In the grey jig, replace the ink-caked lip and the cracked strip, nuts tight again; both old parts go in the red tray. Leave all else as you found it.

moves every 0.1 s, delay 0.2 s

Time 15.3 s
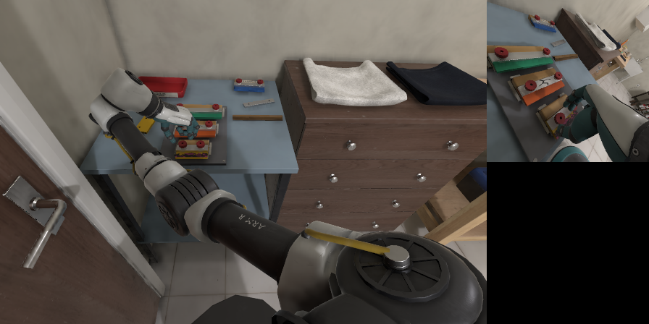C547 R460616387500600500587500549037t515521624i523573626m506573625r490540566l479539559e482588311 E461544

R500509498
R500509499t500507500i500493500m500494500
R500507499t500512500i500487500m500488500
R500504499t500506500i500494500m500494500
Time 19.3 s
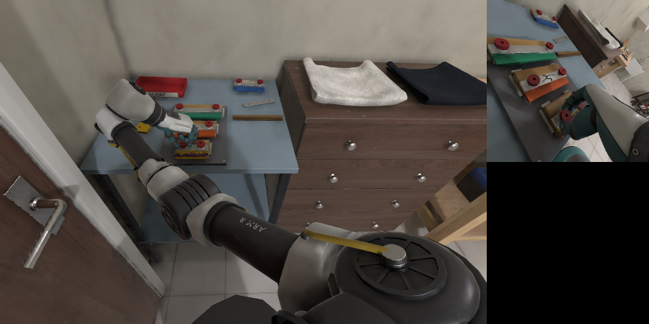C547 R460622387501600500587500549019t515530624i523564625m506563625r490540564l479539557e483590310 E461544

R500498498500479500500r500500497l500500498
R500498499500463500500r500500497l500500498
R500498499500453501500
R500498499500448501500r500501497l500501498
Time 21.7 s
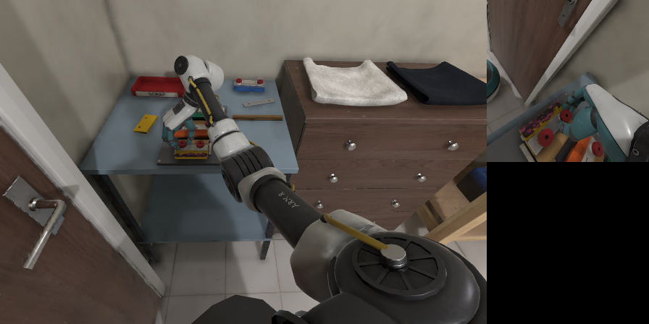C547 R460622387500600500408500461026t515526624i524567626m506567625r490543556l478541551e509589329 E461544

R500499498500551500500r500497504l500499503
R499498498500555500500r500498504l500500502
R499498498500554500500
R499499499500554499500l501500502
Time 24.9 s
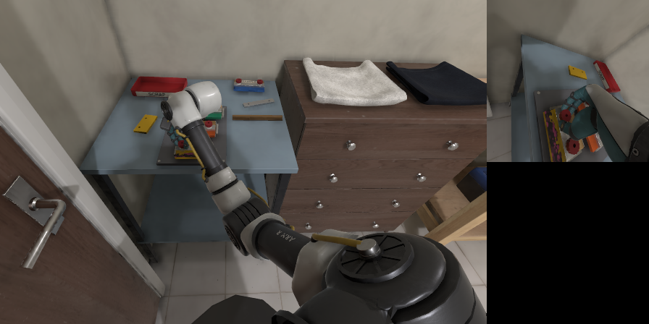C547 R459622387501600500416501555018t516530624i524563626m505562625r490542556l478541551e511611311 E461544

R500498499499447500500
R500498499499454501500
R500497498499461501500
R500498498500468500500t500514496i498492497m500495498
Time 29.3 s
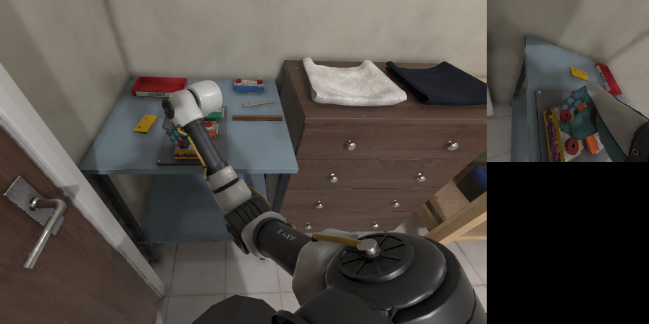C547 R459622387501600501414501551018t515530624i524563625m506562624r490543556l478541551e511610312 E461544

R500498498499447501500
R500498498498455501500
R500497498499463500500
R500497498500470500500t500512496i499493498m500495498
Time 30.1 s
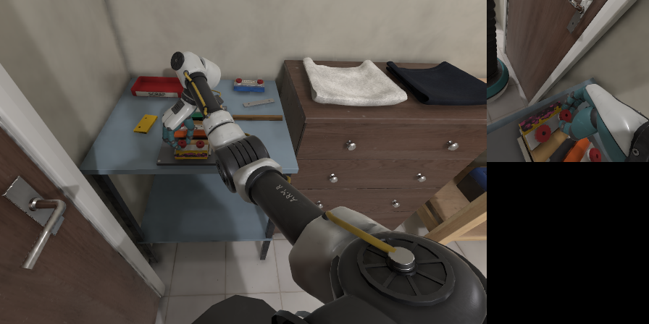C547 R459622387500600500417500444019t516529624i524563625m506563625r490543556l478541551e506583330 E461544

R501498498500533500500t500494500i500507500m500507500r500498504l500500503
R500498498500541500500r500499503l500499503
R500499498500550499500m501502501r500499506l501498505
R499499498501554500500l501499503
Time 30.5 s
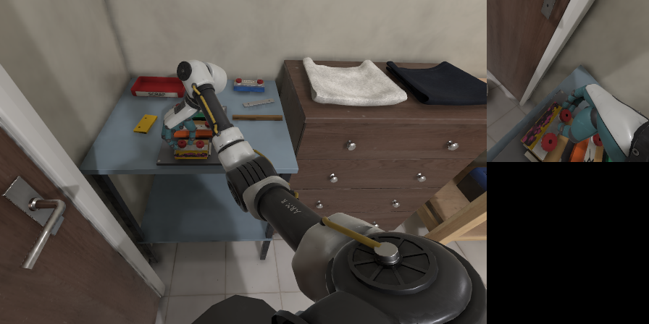C547 R460622387500600500402500480033t515523624i524571625m506570625r490542558l478541553e512594327 E461544

R499498499501554500500i499500500r500500504l500500503
R499498498500554500500r500500502l500500502
R499498499500555500500r500500502
R499499499500555499500l501500501
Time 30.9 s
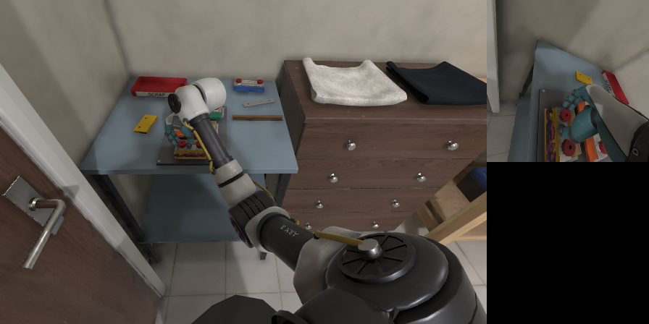C547 R459622387500600500417500556035t515521624i524572625m507571626r490541563l478540557e513609315 E461544

R500499499500554499500l501500501
R500498498501554499500r500499501
R499498498500554498500
R498498499500554499500
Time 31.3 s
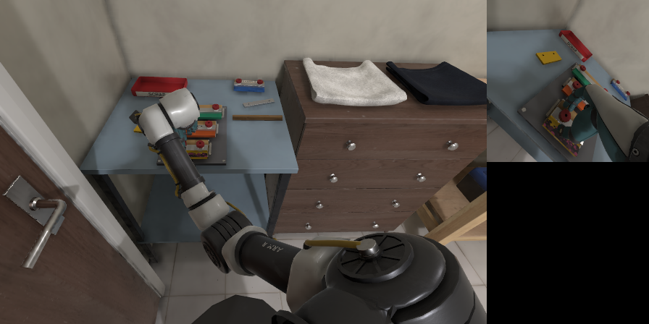C547 R460622387499600500484500599035t515521624i523572625m507571626r490541565l479540559e500612303 E461544

R499498499500555499500t500504500i500496500m500495500l500500501
R500498499500552499500t500507500i500493500m500494500
R500498499500549499500t500506499i500498500m500497499l500499500
R500498498500536499500t500504500i500495500m500494500
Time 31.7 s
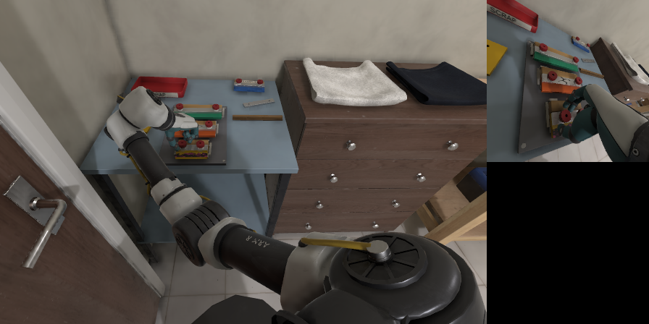C547 R460622387500600500559500580031t515523624i523570625m507569626r490540566l479539559e488602303 E461544

R501497498500517499500t500503500i500495500
R501498498500504500500t500498500m500495500
Rt500502500i500499500m500498499
Rt501511498i500497499m499496498r500500498l501501499
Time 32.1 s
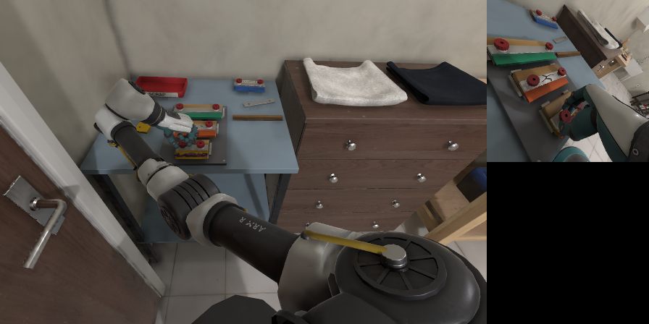C547 R460622387501600500587499549021t515527624i524564626m507563626r490540566l478539559e483590310 E461544

R499498499500499500500t502519495i499494498m499493497r500500497l501501497
R499498499500485500500t502520493i499492497m499492496r500500497
R500498499500467501500t502520494i498490497m500490496r500500497l501500497
R500498498500454501500r500500497
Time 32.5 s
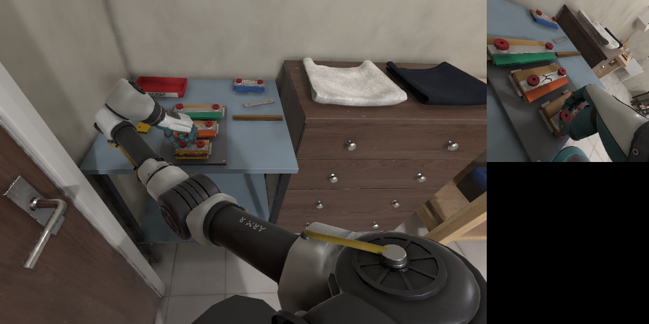C547 R460622387501600500586500551018t515530624i524563625m506562625r490540564l479539557e483590310 E461544

R500498499500448500500r500500497l500500498
R500498499501446500500t500519494i499489497r500501497l500500498
R500498499501446500500
R500498499500446500500r500501497l500501498
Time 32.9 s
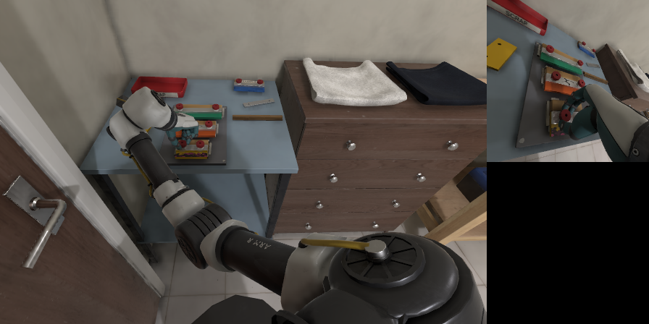C547 R460622387500600499533501594018t517530624i523563625m506562625r490540560l479540554e489604303 E461544

R500498498500446500500
R499498498500445500500
R499498498500445500500r500501499l500501499
R500498498500446500500
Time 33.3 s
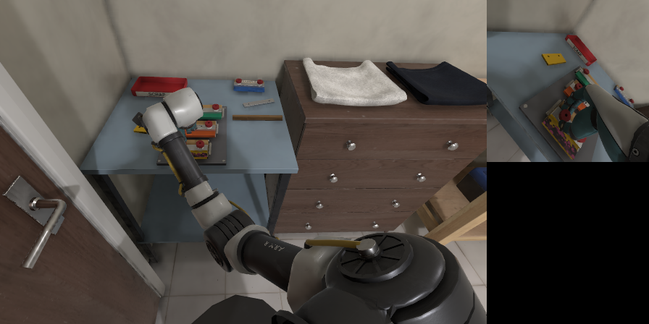C547 R460622387500600500455500589018t516530624i524563625m506562625r490541557l478540552e502612304 E461544

R500498498499445500500
R500498498499445500500t500519494r499501499
R500498498499446500500
R500498498499449500500
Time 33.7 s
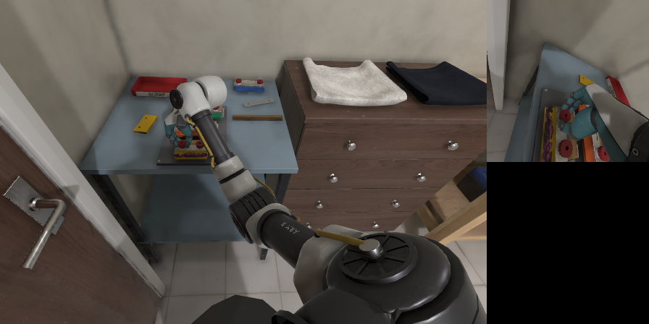C547 R459622387501600500404501529018t516530624i524563625m506562625r490542556l478541551e514608316 E461544

R500498498499457501500
R500498498500464501500
R500498498500472500500t500511497i499495498m500495498
R501498498500483500500t500501500i500499500m500499500
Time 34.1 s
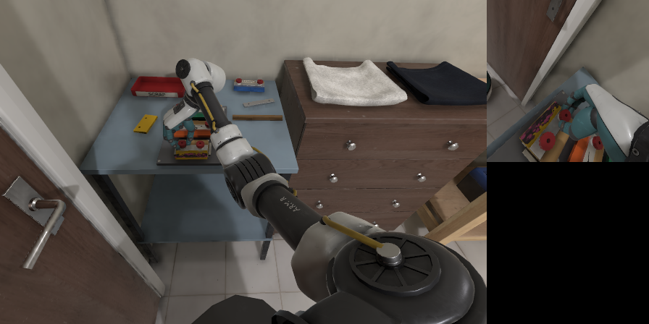C547 R459622387500600500408500461018t516530624i524563625m506562625r489542556l478541551e511592327 E461544

R501498498500499500500t500498500i500502500m500502500
R501498499500517499500t500496500i500504500m500504500
R501498498500529500500t500492500i500508500m500509500r500499502l500500502
R500498498501534500500t499494500i499508500m500510500r500499504
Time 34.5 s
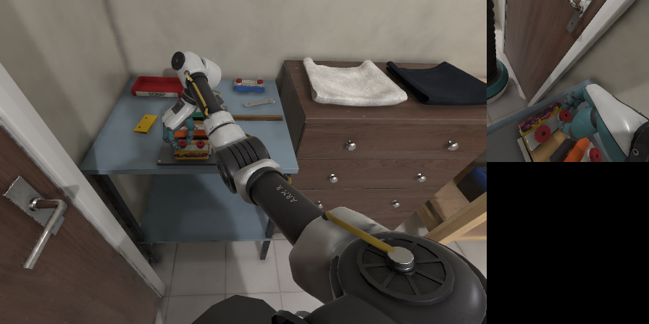C547 R460622387500600500415500448022t516528624i524565626m506564625r489542556l478541551e506583330 E461544

R500498498501542500500t499497500i499504500m500506500l501498505
R499498498500550500500m500501500r500499506l501499503
R499499498500554500500l501498504
R499498499500555500500r500499505
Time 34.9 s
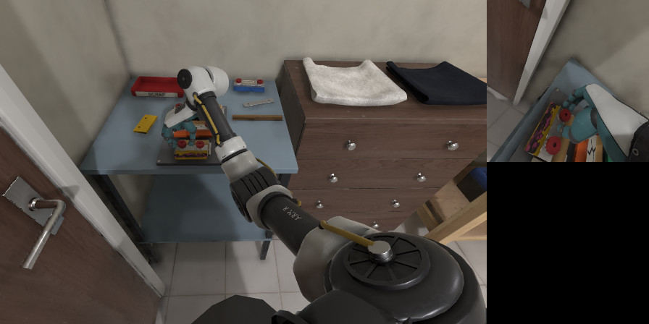C547 R460622387501600500400501503036t515522624i523572626m506573625r490541560l478540555e514599324 E461544

R499498499501555500500r500500502l501499503
R499499499501555500500r500500502
R499499498500554499500
R500499498500555499500
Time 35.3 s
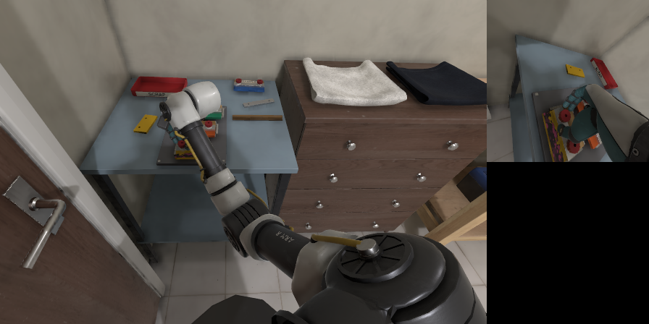C547 R459621387500600500433500574036t515522624i523572626m506572625r490540565l479539559e510611311 E461544

R499498499500554499500
R499499499500554499500
R499498499500555499500
R499498498500554499500t500507500i500492500m500492500
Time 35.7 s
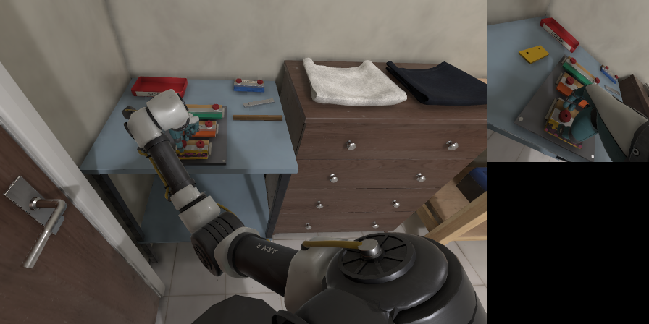C547 R460622387499600500507500600036t515522624i523572626m506572625r490540566l479539559e496610301 E461544

R499498498500551499500t500503500i500498500m500498500
R500498499500547499500t500502500i500497500m500497500
R501497499500532499500t500504500i500494500m500494500
Ri500494500m500494500
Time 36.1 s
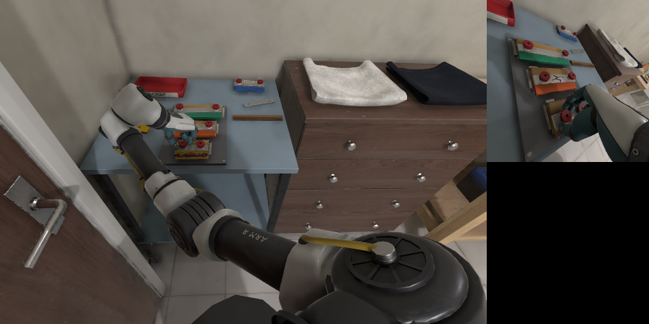C547 R460622387500600500575500566028t515526624i523568626m506568626r490540566l479539559e486598305 E461544

R500498498500502500500t500505500i500494500m500494500
Rt500506498i500497498m500498498r500500499
R500498498500499500500t501514496i499494498m499495497r500500497l500501498
R500498499500484500500t502520493i499492496m499492495l501500497
R499498499500465500500t501514496i499494498m500494497r500500497l501500497
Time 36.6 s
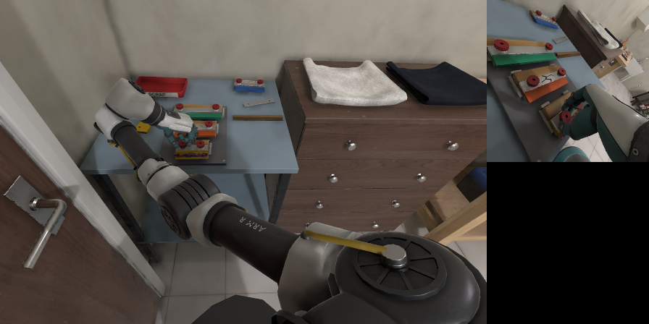C547 R460622387501600500587500549020t515527625i524562626m506563626r490540566l479539559e483590310 E461544

R500498498500453500500t500511497r500500497l501500497
R501497498500449500500t500512497m500494498r500500497
R501498499500447500500t500514496i499492498m500493498r500500497l500500498
R500498499500445500500t500516495m500492497r500501497l500500498
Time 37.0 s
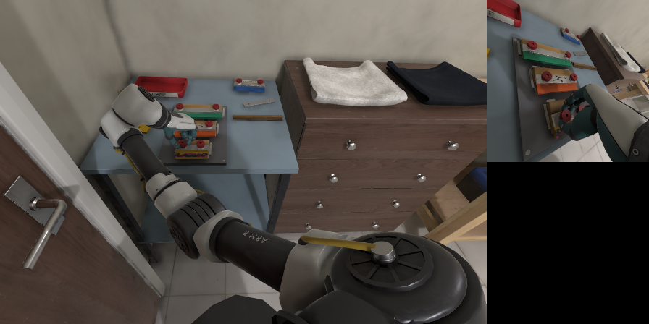C547 R460622387500600500558500581018t516530624i524563625m506563625r490540562l479539556e487601304 E461544

R500498499500446500500t500518494i498491497l500501498
R500498499500445500500r500501498l500501498
R500498499500445501500r500501498
R500498499500446501500
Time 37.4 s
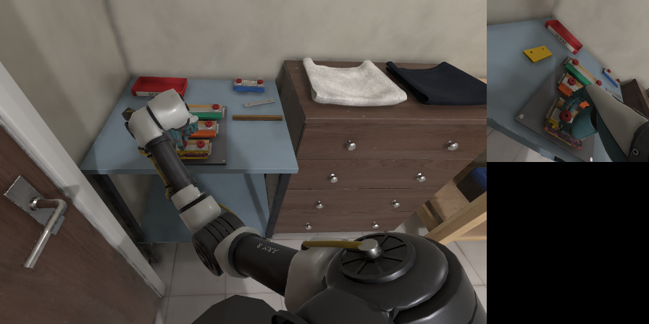C547 R460622387501600500483501598018t516530624i524562625m507563625r490541559l479539553e498611302 E461544

R500498499499445500500r500501499l500501499
R500498499499445500500
R500497499499445500500
R500497499499446500500t499517494r499501499l500501500
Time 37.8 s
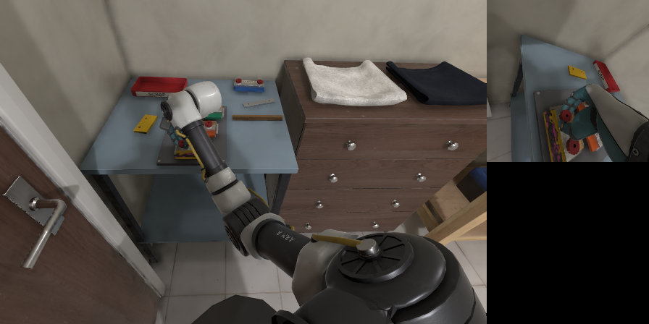C547 R459622387501600501416501555018t516530624i523562625m507563625r490542557l478540552e512610313 E461544

R500497498499450501500
R500497498499458501500
R500497499499464500500
R500497498499473500500t499509498i500496499m500496499
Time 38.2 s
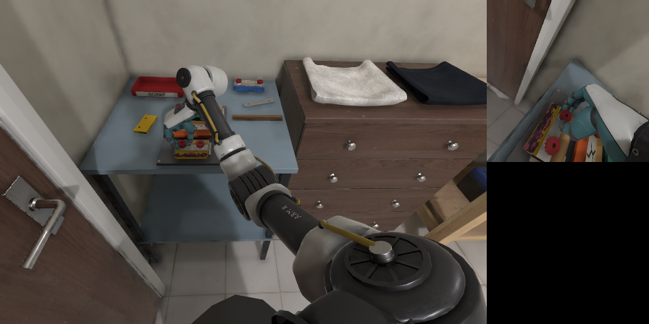C547 R459622387501600501402501480018t516529624i523562625m507562625r490543556l478542551e512596325 E461544

R500497498500484500500t500499500i500499500m500499500
R501497498500501499500t500498500i500502500m500502500
R501498498500518499500t500496500i499504500m500504500
R501498498500529500500t499494500i500507500m500508500r500499502l500499501
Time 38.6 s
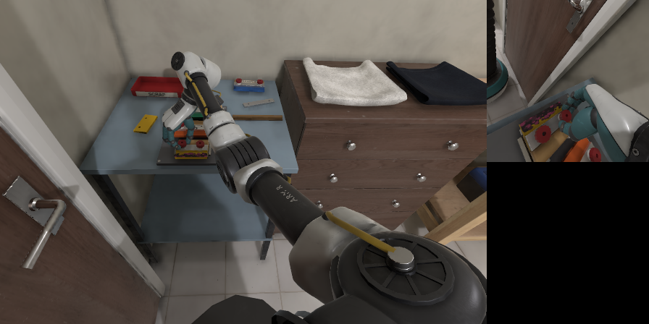C547 R459622387500600500418500443019t516529624i524563625m507563625r489543556l478542551e506583331 E461544

R501498498500535500500t499495500i500508500m500507500r501497503l501498505
R500498498500544500500i500505500r501498506l500499503
R499499498500551500500r500499504l501498503
R499499498500554500500l501498503
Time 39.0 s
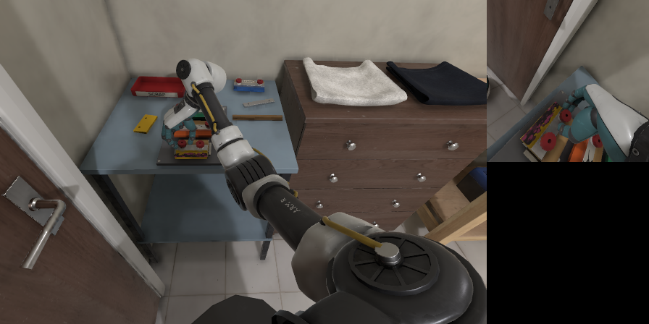C547 R460621387501600500403501477033t516523624i523570625m507570625r490541558l478541553e512595326 E461544

R499498498501555500500r500500502
R499498499501554500500r500500502
R499498499500555500500i501500500r500500502l500500502
R500499499500555499500r500500502
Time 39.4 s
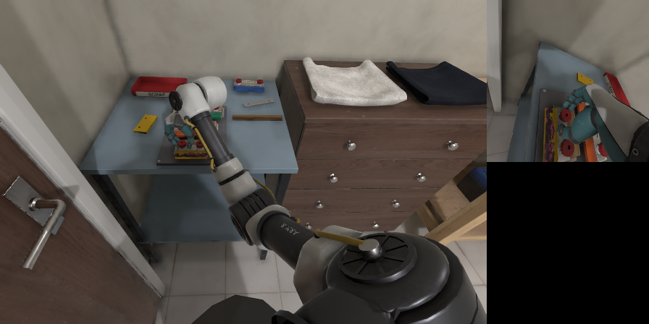C547 R459621387500600500415500552035t515522624i523572625m507572625r490540562l479538557e513609314 E461544

R500499498500555499500r500500502
R499499498500554499500l500501501
R499498499500555499500
R499498499500554498500
